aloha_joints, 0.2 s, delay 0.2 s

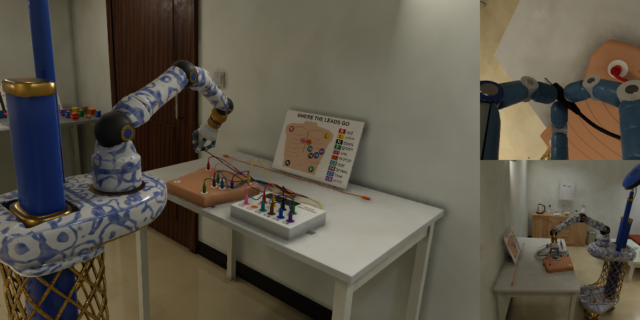R joints -11 59 5 64 36 59 76, 620 287 145, -8 56 -82, 12 -81 -57, 10, tips 0 -12 131, 12 6 132, -12 6 132. Torso joints 592. Base. Camera -544 -1069 614, 70 66 -28, 69 -72 3
[-0.198, 1.026, 0.091, 1.119, 0.626, 1.026, 1.331, 0.07, 0.000, -0.012, 0.131, 0.012, 0.006, 0.132, -0.012, 0.006, 0.132, 0.592, 0.000, 0.000, 0.000]

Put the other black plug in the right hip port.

[-0.256, 0.959, 0.040, 1.208, 0.577, 0.983, 1.379, 0.00, 0.000, -0.012, 0.132, 0.006, 0.006, 0.128, -0.006, 0.005, 0.128, 0.592, 0.000, 0.000, 0.000]
